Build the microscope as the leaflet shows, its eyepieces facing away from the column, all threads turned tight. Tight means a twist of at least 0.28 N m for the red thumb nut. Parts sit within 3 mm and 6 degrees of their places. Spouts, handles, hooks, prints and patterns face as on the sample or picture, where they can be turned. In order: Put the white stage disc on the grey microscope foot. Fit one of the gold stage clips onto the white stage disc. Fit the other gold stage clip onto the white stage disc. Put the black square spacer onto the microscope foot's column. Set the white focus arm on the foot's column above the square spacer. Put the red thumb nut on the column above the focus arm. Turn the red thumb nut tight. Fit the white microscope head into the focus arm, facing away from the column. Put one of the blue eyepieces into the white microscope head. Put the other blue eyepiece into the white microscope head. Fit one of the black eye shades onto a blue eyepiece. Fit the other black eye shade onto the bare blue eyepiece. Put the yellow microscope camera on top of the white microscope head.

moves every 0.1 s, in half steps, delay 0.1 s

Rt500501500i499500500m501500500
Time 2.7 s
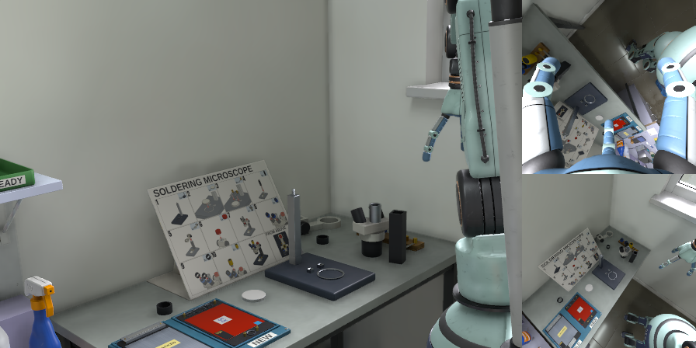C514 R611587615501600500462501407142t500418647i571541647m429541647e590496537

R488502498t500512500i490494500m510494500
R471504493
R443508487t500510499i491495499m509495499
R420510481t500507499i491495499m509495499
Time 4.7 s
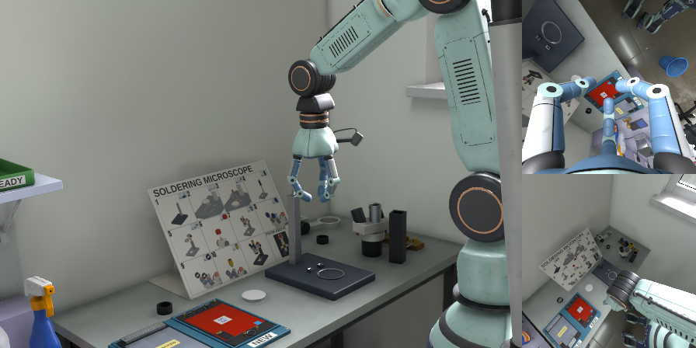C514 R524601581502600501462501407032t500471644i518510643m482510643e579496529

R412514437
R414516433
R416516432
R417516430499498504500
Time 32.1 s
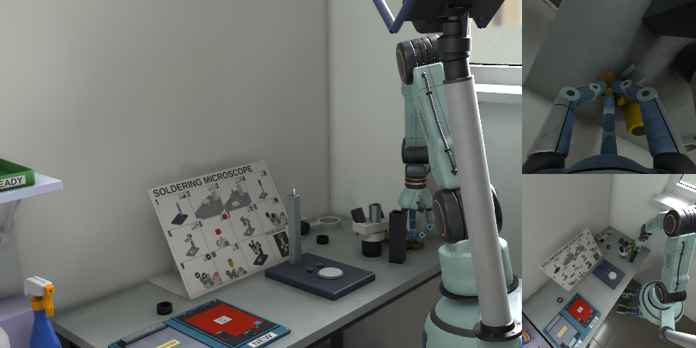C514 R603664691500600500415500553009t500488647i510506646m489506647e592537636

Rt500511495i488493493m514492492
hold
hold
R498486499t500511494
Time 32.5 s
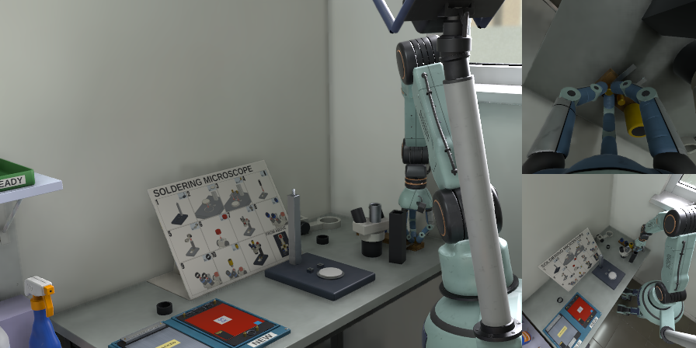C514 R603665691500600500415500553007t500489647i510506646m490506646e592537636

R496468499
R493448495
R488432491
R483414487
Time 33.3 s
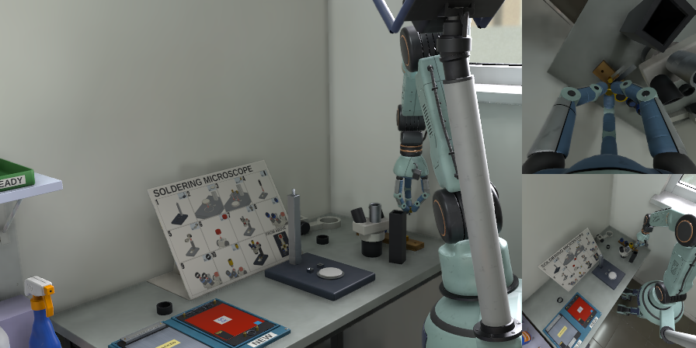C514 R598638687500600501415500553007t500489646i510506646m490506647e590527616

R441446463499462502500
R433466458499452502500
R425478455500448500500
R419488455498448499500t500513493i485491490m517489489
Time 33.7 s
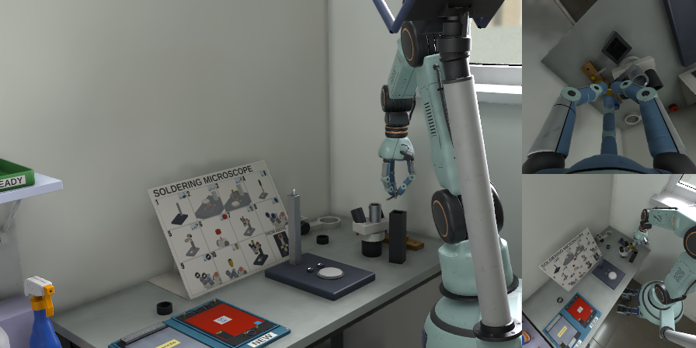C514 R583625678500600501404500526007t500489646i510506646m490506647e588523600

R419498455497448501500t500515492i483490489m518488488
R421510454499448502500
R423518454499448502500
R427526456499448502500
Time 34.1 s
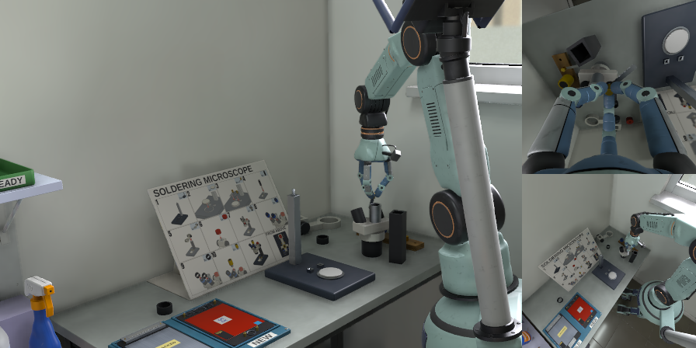C514 R566625668501600501401501488007t500489646i510506646m490506647e588522595

R430536459497446501500
R434544460499446502500
R435550463499448502500
R434556460499448502500
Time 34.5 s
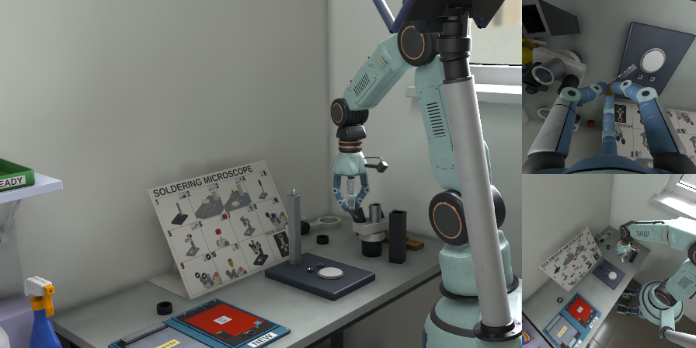C514 R551634659501600500414501449007t500489646i510506646m490506647e585523597

R434558460499448502500
R437556462499450502500
R441554463499452502500
R458542476499466502500
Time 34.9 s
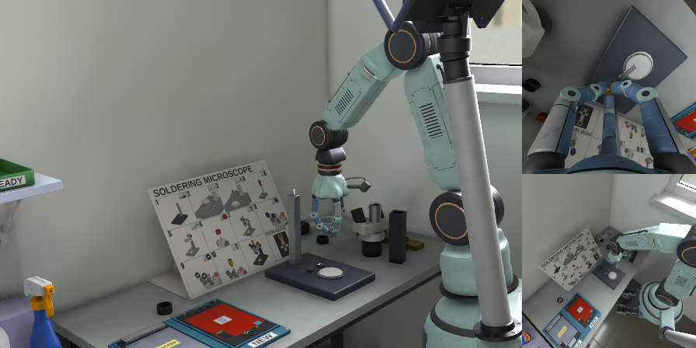C514 R538644652501600500436501423007t500489646i510506646m490506647e579525602

R477530487499482502500
R491520495499492502500t500513493i486491491m516489490
R499514497t500510495i488493493m513491492
R500510500
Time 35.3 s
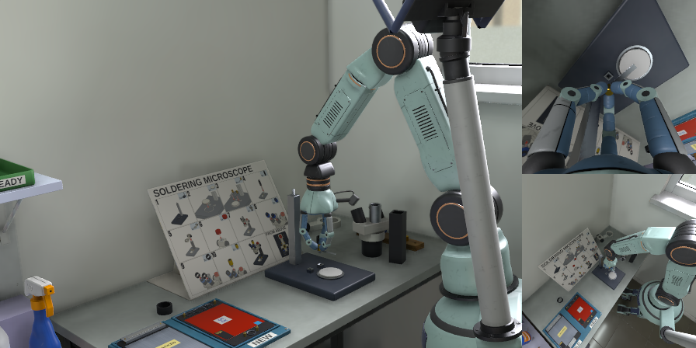C514 R532652648500600500450500413007t500489646i510506646m490506647e574528605

R500506500
hold
hold
hold
R501514503501500503500
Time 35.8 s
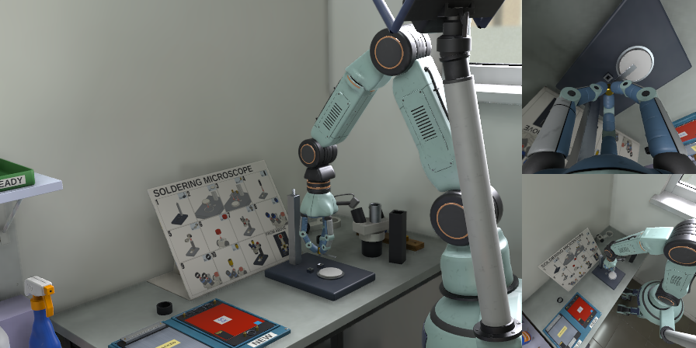C514 R532653648500600500450500413007t500489647i510506646m490506647e574528606

R501526503
R501528503501500503500
R500522500
R503520499
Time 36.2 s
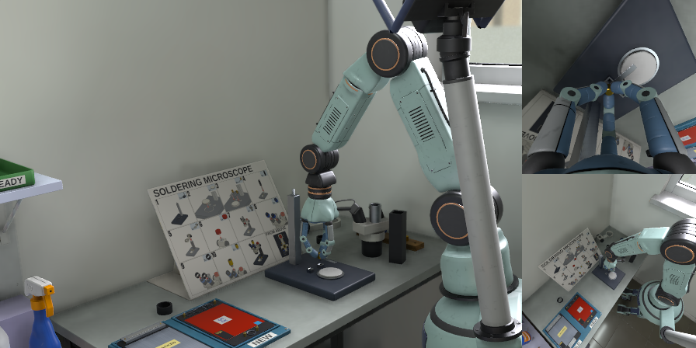C514 R532657649498600500450500413007t500489647i510506646m490506647e572529608

R500518500
R500514500
R500514500t500512494i488492492m514490491
Rt500513493i486491491m515489490
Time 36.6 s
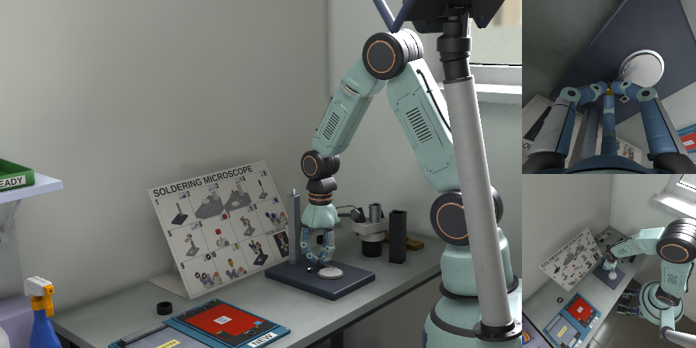C514 R532661649498600501450500413007t500489646i510506646m490506647e570531609

Rt500514492i484490490m517488489
Rt500515492i483490489m518488488
hold
R500508500t500518490i480488486m522486485
R500512500t500526482i470482474m532480472
R500518500t500529479i467481470m534479468
R500522500
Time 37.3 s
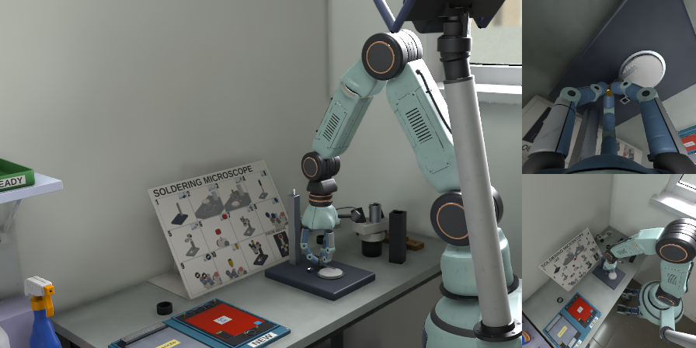C514 R532662649498600501450500413006t500490646i510505645m490506646e569531610

R500524500t500528480m535480468
hold
R500522500
R500516500
R500508500
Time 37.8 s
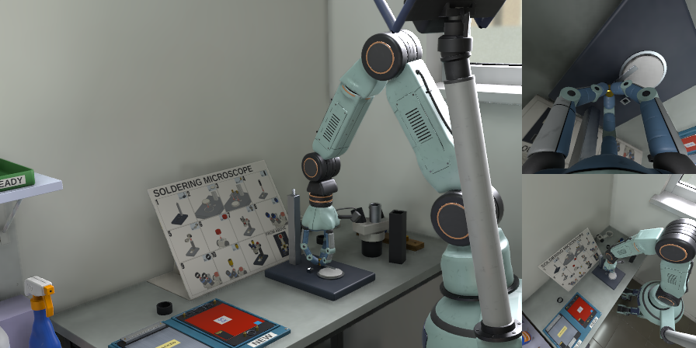C514 R532662649498600501450500413005t500490645i509506645m491506646e569531610

R500504500
R500500500
hold
R500500500
Rt500525483i470482474m532481472
Rt500524484i470483475m531481473
Rt500520488i475486482m526484480
hold
R500498500
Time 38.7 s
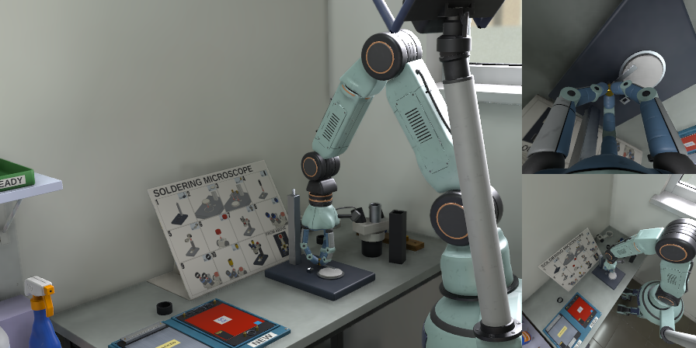C514 R532661649498600501450500413006t500490646i510506645m490506646e570531609

Ri475485481
hold
hold
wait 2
Rt500511494i486492492m515492491
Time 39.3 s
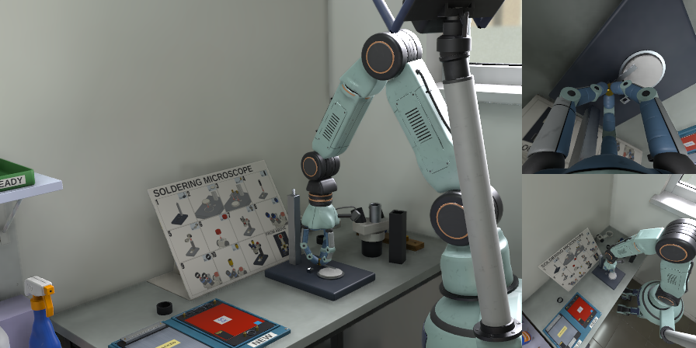C514 R532661649498600501450500413007t500489646i510506646m490506646e570531609

Rt500499500i499500500m501500500
Rt500498500i502501500m498501500
Rt500496500i503502500m497502500
Rt500494500i505503500m495503500
Rt500494500i506504500m494503499
Ri503502501m496502500
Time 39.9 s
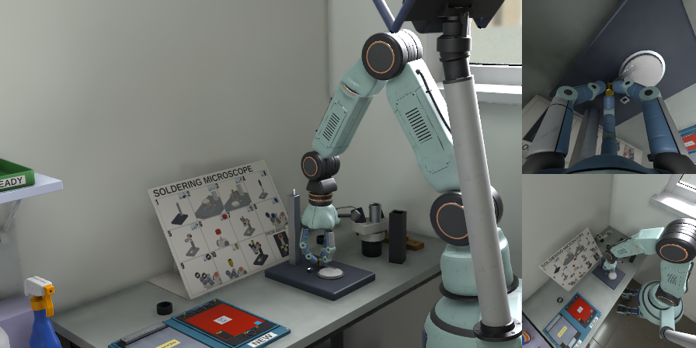C514 R532661649498600501450500413017t500483646i514508646m486509647e570531609

hold
hold
hold
R500490500
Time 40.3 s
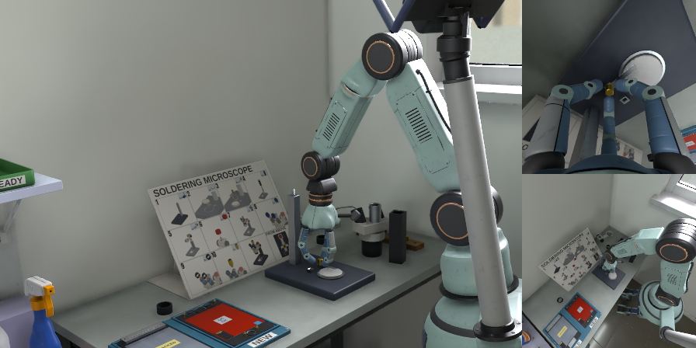C514 R532661649498600501450500413023t500481646i517510647m483510647e570531609

R500472500
R500446500
R500420500
R507404505
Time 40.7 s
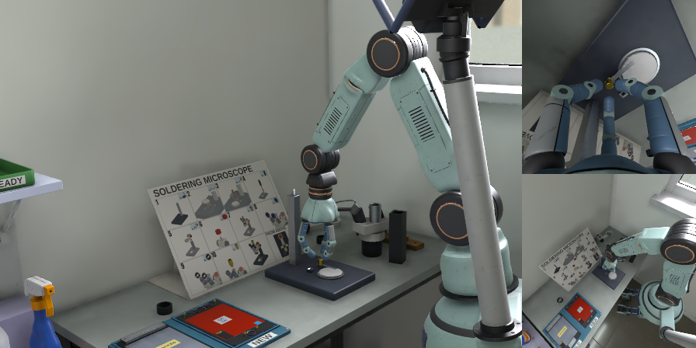C514 R532653649498600501450500413023t500481646i516510647m483510647e576527604

R518400515498504499500
R531410525498516499500
R539430532499536497500
R548440537500550496500
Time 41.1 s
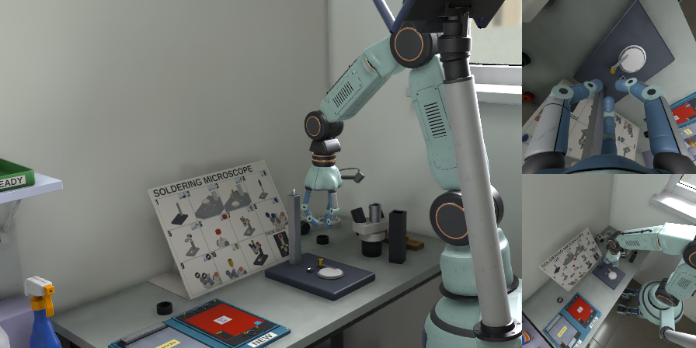C514 R537632652498600500443499418023t500481646i516510647m483510647e585523596

R560442546500554496500
R568444553500556496500
R571450554500556496500
R570462554500556496500
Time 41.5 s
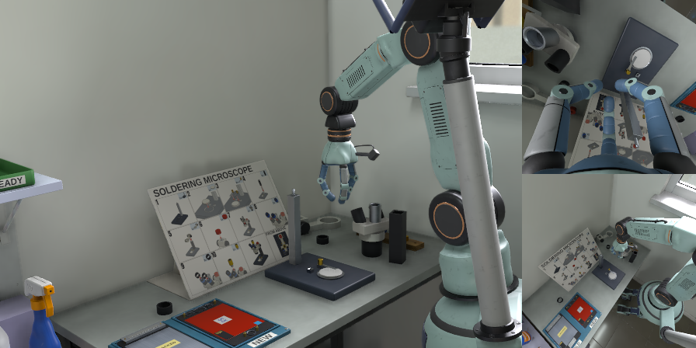C514 R551620662500600500415500448023t500481646i516510647m483510647e588522593

R570476554501556496500
R568494553501554496500
R567508550500554496500
R565522548500554496500
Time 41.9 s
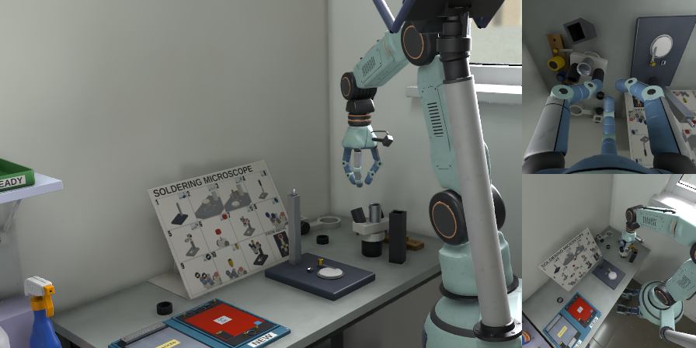C514 R566616673502600499401502487023t500481646i516510647m483510647e587523598

R563534547500554496500
R562546547500554496500
R563560547501556496500
R565568548501556496500
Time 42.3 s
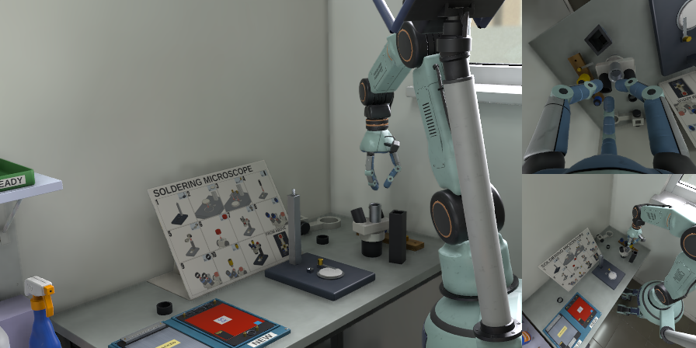C514 R579624684504600497404504527023t500481646i516510647m483510647e587525610

R563570547501554496500
R560568544500554496500
R552562539500554496500
R540556530501542496500
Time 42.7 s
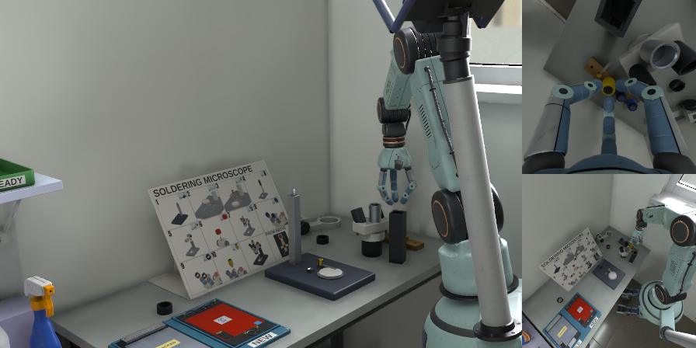C514 R593639693504600494423507563023t500481646i516510647m483510647e589531625

R527554519
R514544509503504499500
R505528504
R500514500
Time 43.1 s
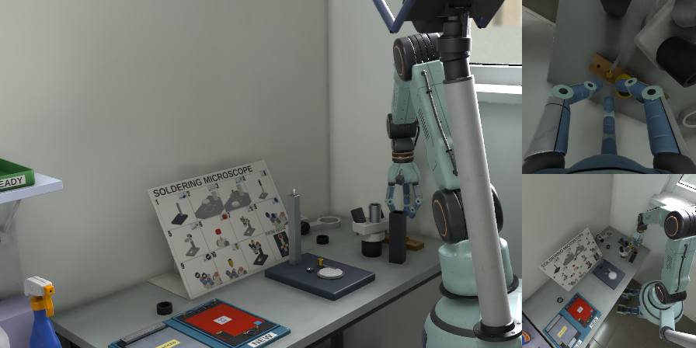C514 R598649697505600495433507574023t500481646i516510647m483510647e589534632

R500508500
R500504500
hold
hold
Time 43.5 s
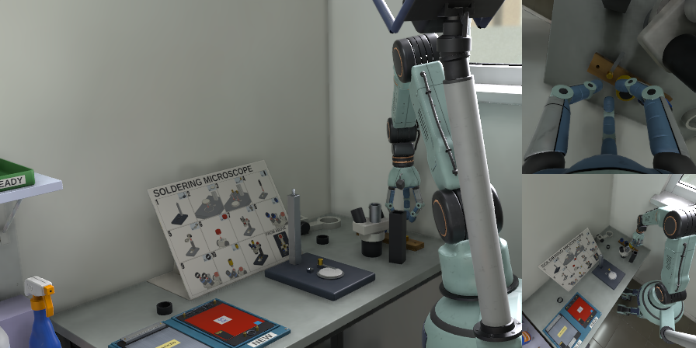C514 R598651697505600495433507574023t500481646i516510647m483510647e589535633

R499518497
R501540498
R500552500
R500554500499498502500
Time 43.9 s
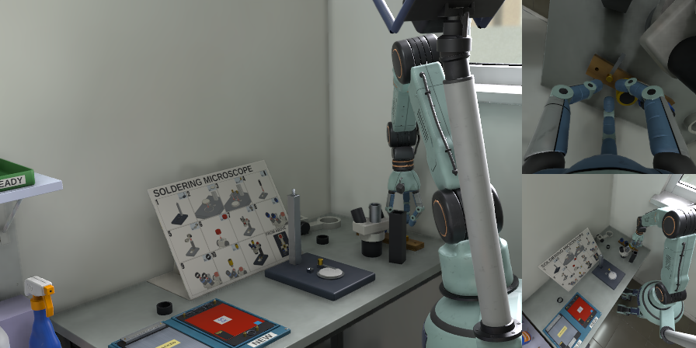C514 R598656697505600495433507574023t500481646i516510647m483510647e589538637

R501542498
R501528498500500500500
R500514500
hold
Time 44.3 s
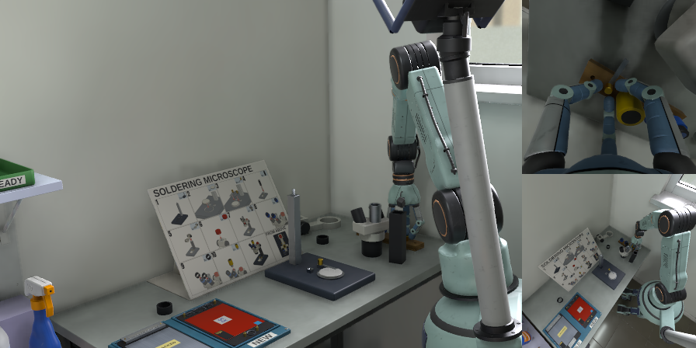C514 R598664697504600495432507573023t500481646i516510647m483510647e589540640

hold
hold
Rt500504500i495497500m504497500
hold
Rt500504501i495497500m505497500
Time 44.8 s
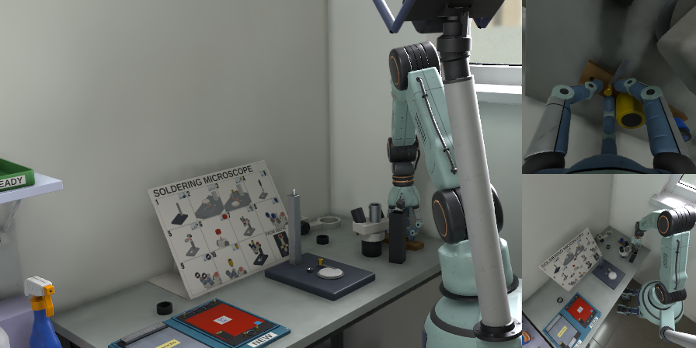C514 R598665697504600495432507573017t500484646i513508647m485508647e589540640

Rt500504501i495497500m505498500
Rt500505500i495497500m505498500
Rt500506500i495497500m505497500
Rt500506497i493496496m507496496
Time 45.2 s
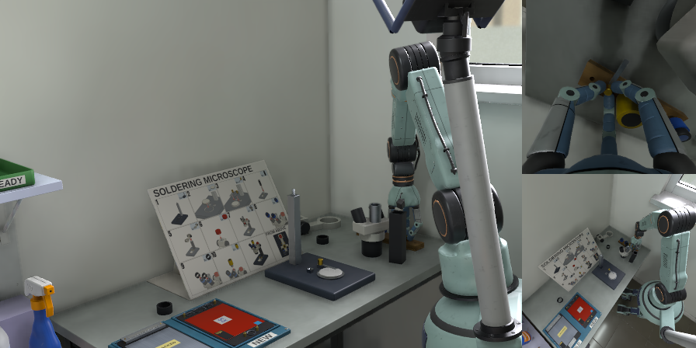C514 R598664697504600495432507573010t500487648i510506648m488507648e589540640

Rt500511493i486492490m514491490
Rt500516490i480488485m520488485
Rt500515491i481489486m519489487
Ri482490488
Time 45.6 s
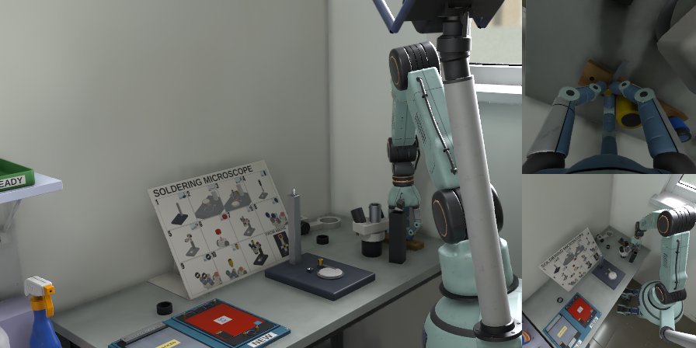C514 R598665697504600495432507573007t500488646i508505646m490506646e589540640

Rm518489488
hold
hold
R501486498
R501468496
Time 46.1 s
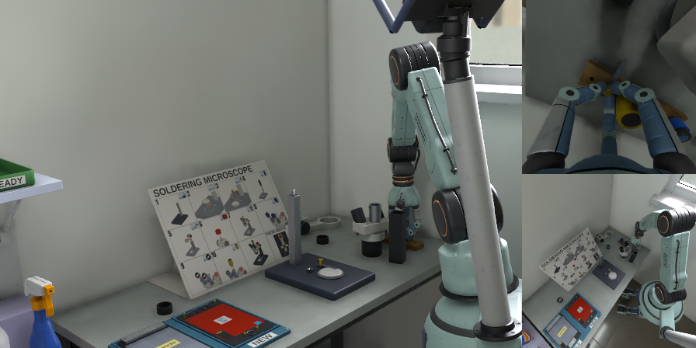C514 R598664697504600495432507573007t500488646i508505646m490506646e589540640

R502444490
R501424481
R497410473
R490398469500496500500
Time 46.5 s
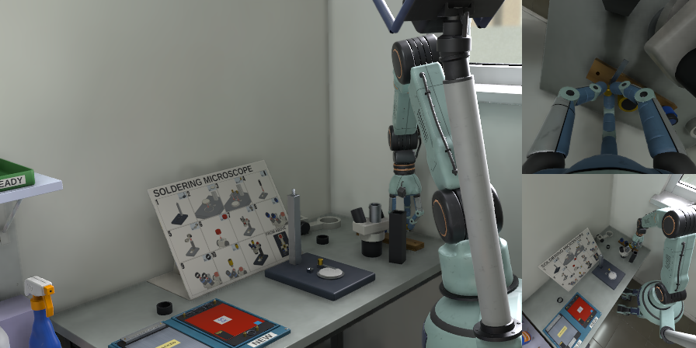C514 R598654695504600495432507573007t500488646i508505646m490506646e589535633

R478402468498484499500
R466412466498470499500
R451418465500460500500
R443418459500456500500
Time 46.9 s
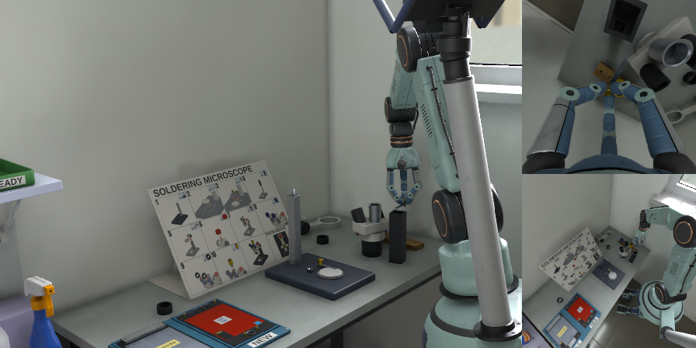C514 R592630686506600496422507562007t500488646i508505646m490506646e588526611

R439416458497454501500m518488488
R436414459497452501500
R434420458497452501500
R429424454499450502500
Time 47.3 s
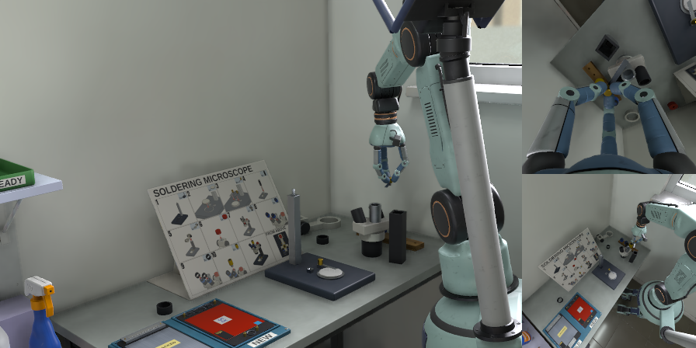C514 R579612677507600498405507531007t500488646i508505646m490506646e588522596

R428432452499448502500
R423440448498446499500
R418454446498446499500
R412468444499450502500
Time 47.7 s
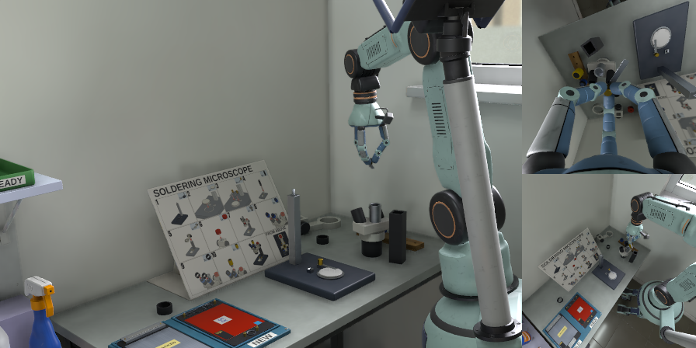C514 R563598666508600501401508493007t500488646i508505646m490506646e591521587

R409488440499452502500
R410506439497452501500
R408524438497452501500
R411538441499454502500
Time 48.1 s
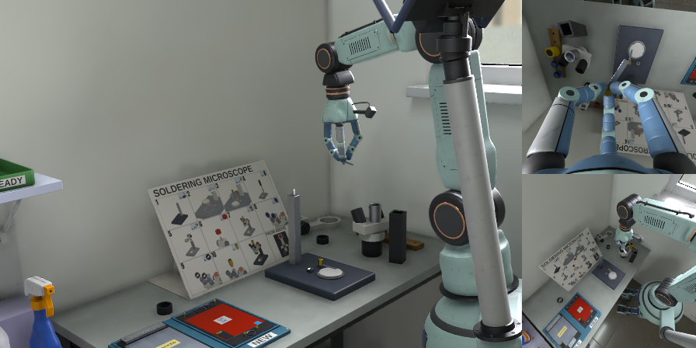C514 R544596653507600503410508457007t500488646i508505646m490506646e594521586

R418554446499454502500
R428568452497458503500
R448590463497472503500m518487487
R470604478499490502500
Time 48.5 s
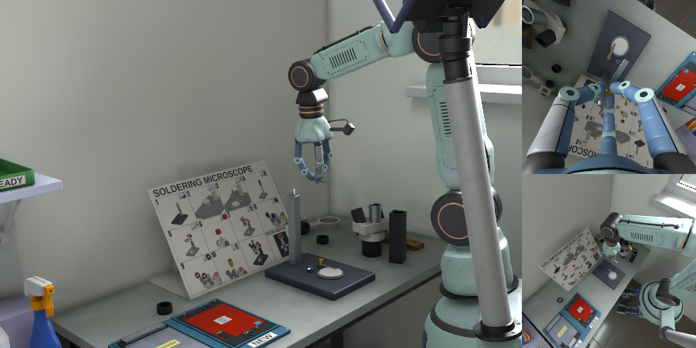C514 R528609643506600504428507431007t500488646i508505646m490506646e589522591

R486614491
R495616496
R500612500
R503608499
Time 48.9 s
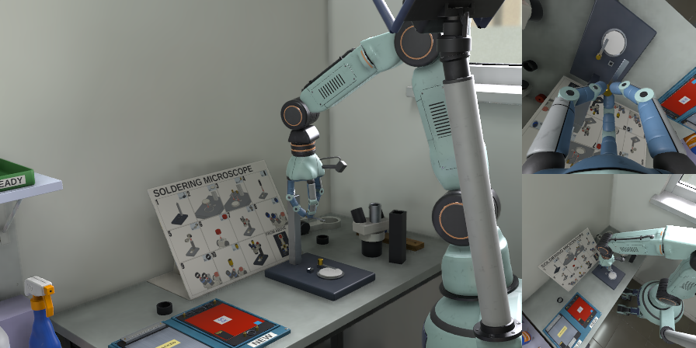C514 R525629641505600505429507430007t500488646i508505646m489506646e583523595

R501586498
R500566500
R500542500
R502524501
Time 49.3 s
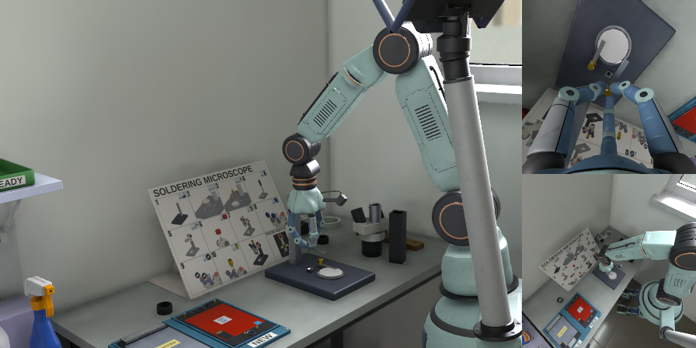C514 R525650641505600504429507430007t500488646i508505646m489506646e572528602

R500512500
R500506500
hold
hold
